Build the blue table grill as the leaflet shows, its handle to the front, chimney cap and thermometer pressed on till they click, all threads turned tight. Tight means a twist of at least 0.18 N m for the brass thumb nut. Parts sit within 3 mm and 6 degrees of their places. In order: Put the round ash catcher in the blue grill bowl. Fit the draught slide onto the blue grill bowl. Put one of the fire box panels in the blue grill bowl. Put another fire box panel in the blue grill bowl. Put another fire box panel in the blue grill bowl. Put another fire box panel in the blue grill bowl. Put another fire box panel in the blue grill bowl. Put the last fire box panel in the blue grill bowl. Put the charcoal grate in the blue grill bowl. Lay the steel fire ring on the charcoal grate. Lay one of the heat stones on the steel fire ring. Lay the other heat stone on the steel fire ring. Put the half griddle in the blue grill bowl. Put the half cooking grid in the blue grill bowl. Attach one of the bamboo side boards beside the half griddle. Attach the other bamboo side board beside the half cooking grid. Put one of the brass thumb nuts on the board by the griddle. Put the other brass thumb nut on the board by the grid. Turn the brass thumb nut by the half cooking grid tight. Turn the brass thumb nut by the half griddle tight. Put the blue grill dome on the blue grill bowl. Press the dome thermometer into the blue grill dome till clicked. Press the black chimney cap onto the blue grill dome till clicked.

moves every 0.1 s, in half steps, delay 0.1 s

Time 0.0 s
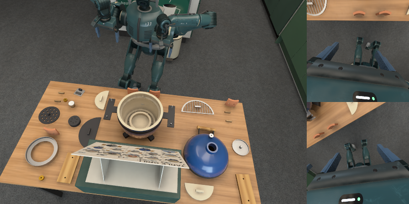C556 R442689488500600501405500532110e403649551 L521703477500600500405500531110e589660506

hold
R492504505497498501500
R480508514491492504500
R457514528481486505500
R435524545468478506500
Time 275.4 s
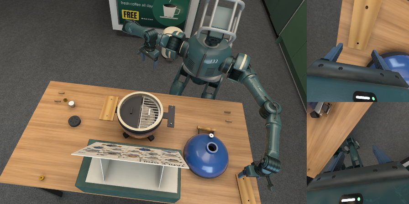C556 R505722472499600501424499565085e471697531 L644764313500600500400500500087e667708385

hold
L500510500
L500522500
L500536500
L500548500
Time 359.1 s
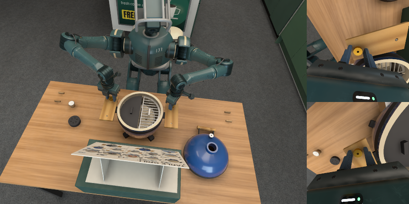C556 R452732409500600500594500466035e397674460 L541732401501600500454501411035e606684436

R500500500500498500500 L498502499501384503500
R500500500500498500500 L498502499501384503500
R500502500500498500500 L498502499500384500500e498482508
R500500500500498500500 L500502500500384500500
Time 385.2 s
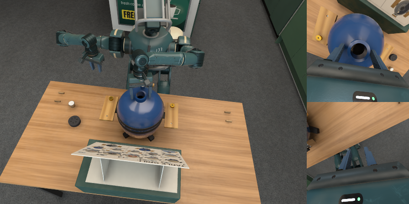C556 R426722455500600500406500533039e372699497 L497699391504596474401499483078e562666431

R478518487500504500500 L502486501
R458532472500508500500 L501472503
R441546462500510500500 L502460504
R429556455500512500500 L511458509501500498500
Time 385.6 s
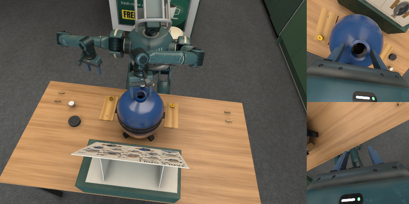C556 R421726451500600500407500537060e372702499 L497696391504596474401499483078e561665432

R423560449498514499500 L526464518503500499500e516476519
R422562448497514501500 L550478530504500500500e551474524
R422562448499512502500 L569494544506498501500e576482520
R420564447499514502500 L581510551509498501500e594486526
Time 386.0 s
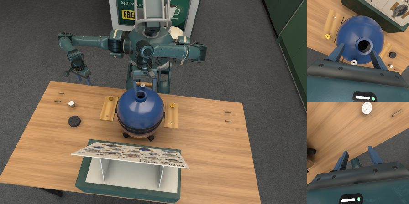C556 R402741440501600500411500547060e371708505 L505688396504597476401500483078e571660437

R420564447499514502500 L586522554509500501500e600496528
R427560451499512502500 L589534558509500501500e602512524
R435552456497512501500 L590542556511498502500e599526525
R452536467497508501500 L588544555511498502500e596532527
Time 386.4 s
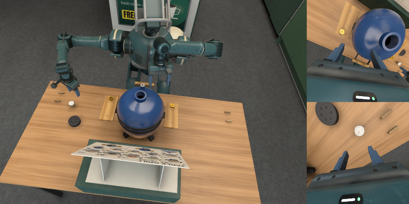C556 R385755429500600501417500555060e371708502 L524694409503598482401500483078e593661443

R470522480499506502500 L588544555509500501500e593538532
R487510487 L590546556509500501500e589544538
L588546555510500499500e585548542
R500500500 L590544556510500499500e582552550
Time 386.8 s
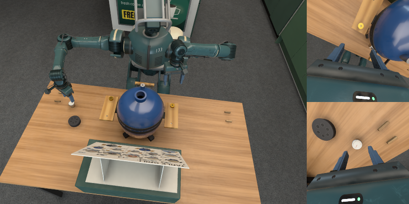C556 R380759426500600500419500558060e371708500 L541703419502599487402499482078e609668449

L588544555509498501500
L590546556509498501500
L588544555509500501500
L581540551509500501500
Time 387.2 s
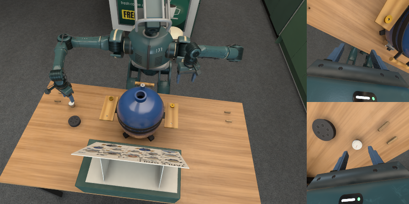C556 R380759426499600500419500558060e371708500 L563714434501600495402500482078e630686465

L571536545509500501500
L553526532
L533516520504498498500
L515508509
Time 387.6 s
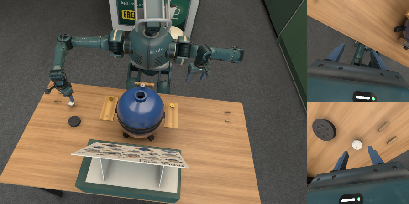C556 R380759426499600500419500558060e371708500 L576721442500600499402499482078e636696475

hold
hold
hold
R501510498
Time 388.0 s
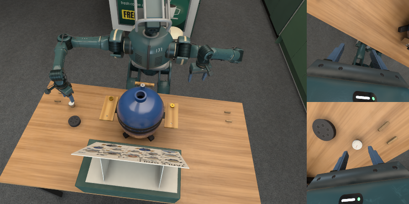C556 R380759426499600500419500558060e371708500 L578722443501600500402501481078e637698476

R501522498
R501538498501500498500
R501546498
R499548497
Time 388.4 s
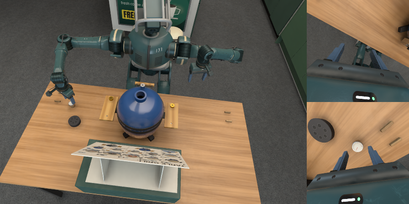C556 R380766425500600500419500558060e371709500 L578722443501600500402501481078e637698476

R499544497
R501532498
R500522500498500499500
R500510500
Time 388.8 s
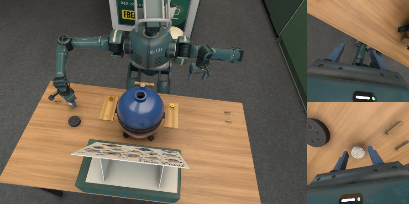C556 R380774425500600500419500558060e371709499 L578722443501600500402501481078e637698476

hold
hold
R500500500500500500460
R500500500500500500460
R500500500500500500460
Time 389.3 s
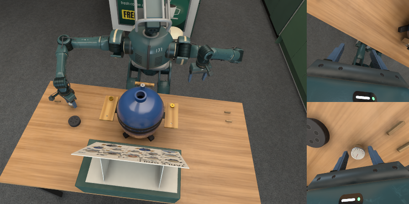C556 R380775425500600500419501558054e371710499 L578722443501600500402501481078e637698476

R500500500500500500460
R500500500500500500460
hold
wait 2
R500490500
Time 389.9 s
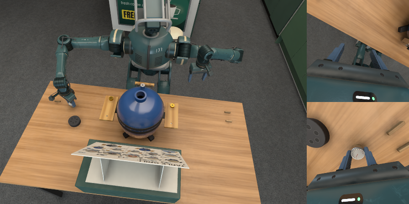C556 R380775425500600500419501558038e371710499 L578722443501600500402501481078e637698476

R500480500
R502464501
R504450500
R515442498
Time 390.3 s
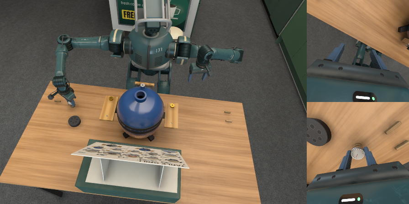C556 R380770425500600500419501558038e371709500 L578722443501600500402501481078e637698476

R532436494
R557434490
R579436489
R590436487e509470454
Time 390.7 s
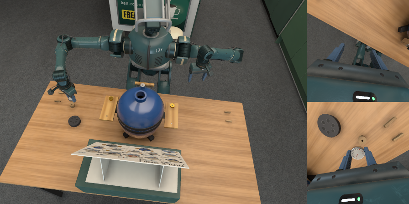C556 R387757424501600499419501558038e371708497 L578722443501600500402501481078e637698476

R595434485
R596434483
R596438483
R596436483
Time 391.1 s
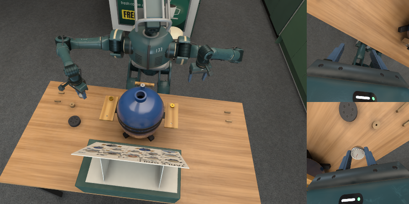C556 R410741420500600500419500558038e375699482 L578722443501600500402501481078e637698476

R597434486500498500500e535450435
R598436484e541446436
R595438485501500498500e548448436
R594436484
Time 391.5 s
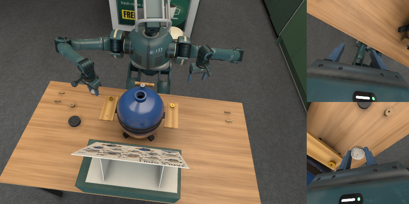C556 R432726416500600500418500558038e384687468 L578722443501600500402501481078e637698476

R594436484
R595436485
R596436483
R596436483e580440460
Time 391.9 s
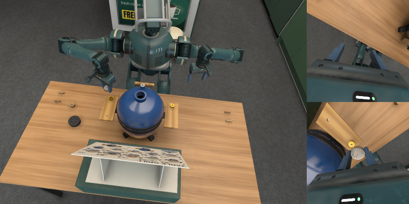C556 R451713413500600500418500558038e394680458 L578722443501600500402501481078e637698476

R595436485e587430476
R597434486e592438479
R595438485e595452478
R592446483e598452489
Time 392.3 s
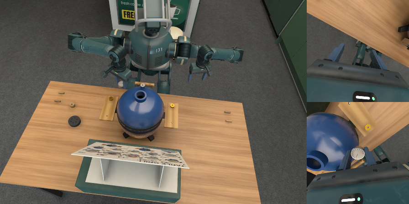C556 R472699409500600500418500558038e414666451 L578722443501600500402501481078e637698476

R585454486e593462493
R567476489500500500500e571482491
R545502492e541496490
R522514495e516504493
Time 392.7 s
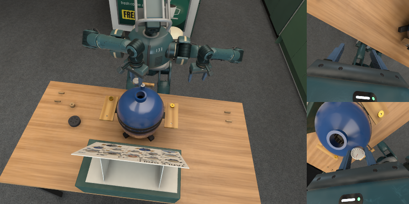C556 R491689406500600500418500558038e433659448 L578722443501600500402501481078e637698476

R505516499
R500512500
hold
hold
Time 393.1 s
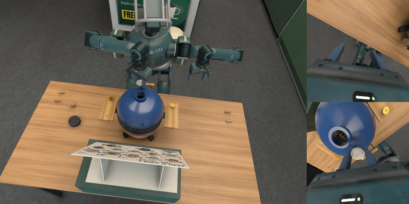C556 R493692405500600500418500558038e435659447 L578722443501600500402501481078e637698476

hold
hold
R505502508
R512504514
R515504518
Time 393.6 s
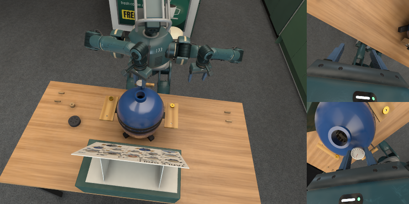C556 R494693407500600500418500558038e435659447 L578722443501600500402501481078e637698476

R515504518
R509502512500498500500
hold
hold
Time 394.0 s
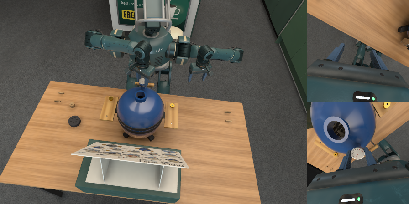C556 R497693410500600500418500557038e435659448 L578722443501600500402501481078e637698476

hold
R501502498
R501504498498502499500
R501506498
R501508498
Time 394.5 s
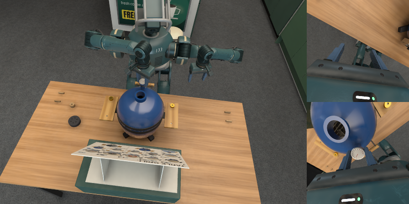C556 R497694409501600499418501558038e435659448 L578722443501600500402501481078e637698476

R500510500
R498510499
R498510499
R500512500
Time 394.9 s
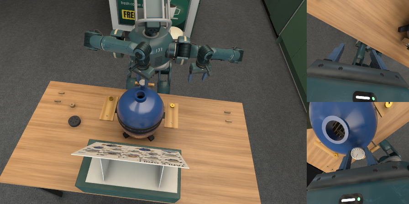C556 R497696409501600499418501558038e434660447 L578722443501600500402501481078e637698476

R500514500
R499498497
hold
hold
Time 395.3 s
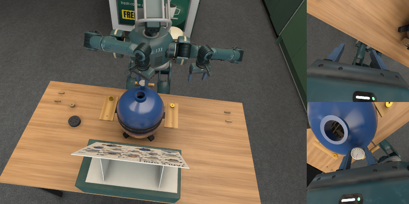C556 R497696409501600500418500558038e434660447 L578722443501600500402501481078e637698476

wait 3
R501496498
R501500498
R501504498
R501508498
R501512498
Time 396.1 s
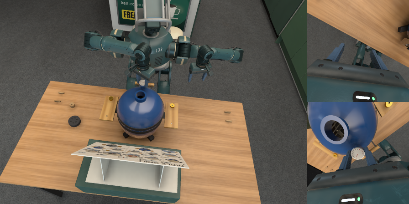C556 R497697409501600499418501558038e434660447 L578721443501600500402501481078e637698476

R501514498
R501516498
R501520498
R501520498
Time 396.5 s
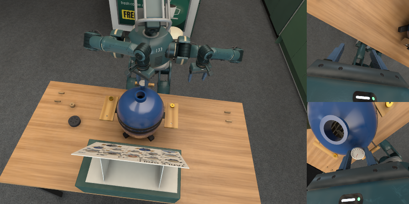C556 R497697409501600499419501558038e433660447 L578722443501600500402501481078e637698476

R501520498
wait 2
R501522498
R501526498
R501530498
R501534498
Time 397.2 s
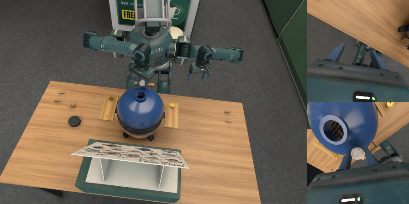C556 R497698409501600498419502558038e433660447 L578722444501600500402501481078e637698476

R501530498
hold
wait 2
R501512498502500501500
R501496498500500500500
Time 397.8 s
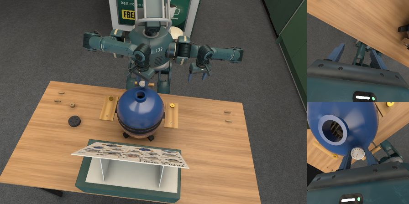C556 R497698409501600498419502558038e433661447 L578722444501600500402501481078e637698476

R501492498
hold
hold
hold
hold
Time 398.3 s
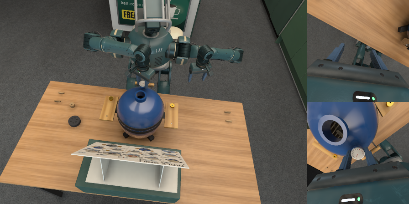C556 R497698409501600499419501558038e433661446 L578721443501600500402501481078e637698476

R500500500500500500500
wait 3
R500500500500500500516
hold
hold
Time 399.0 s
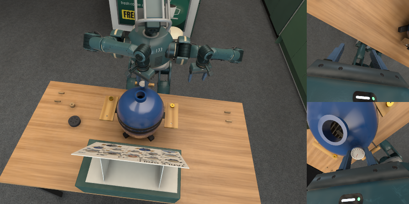C556 R497698409501600499419501558042e433661446 L578722443501600500402501481078e637698476

hold
hold
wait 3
R500488500498500499500
R501476498
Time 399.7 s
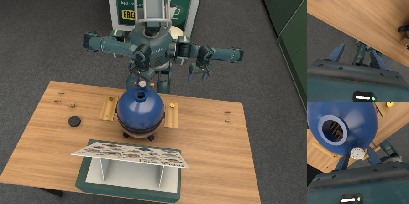C556 R497698409501600499419501558054e433661446 L578722443501600500402501481078e637698476

R500464500498500499500
R496458500
R480460498500502500500
R461470495500506500500
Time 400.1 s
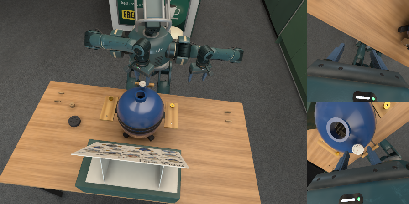C556 R495689409501600498419502559054e434658448 L578722443501600500402501481078e637698476

R433486490500510500500
R411506488500512500538
R402528485500514500500e423518519
R400542484502514501500e422524521
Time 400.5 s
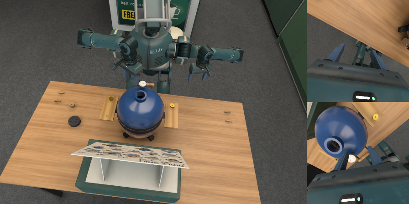C556 R477690407501600497425503566067e421661452 L578722443501600500402501481078e637698476

R402552485502514501500e423532519
R403562486500514500500e422540521
R408570486500514500500e429544520
R409572487502512501500e435544522
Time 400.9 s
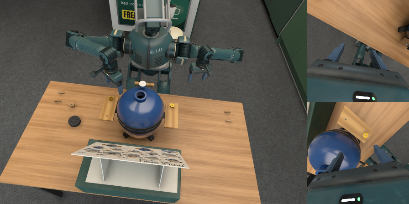C556 R458701404501600498431503572092e408667455 L578722443501600500402501481078e637698476

R411576486502512501500e442544523
R409576485500514500500
R411576486500512500500
R412576487500512500500
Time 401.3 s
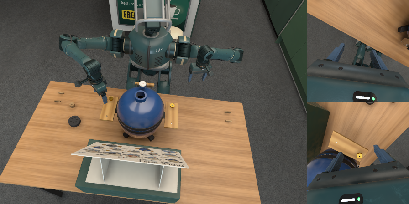C556 R438718401501600498439502579092e394677460 L578722443501600500402501481078e637698476

R414578488500512500500
R417576487500512500500
R416578484500512500500e475532522
R416578484500512500500
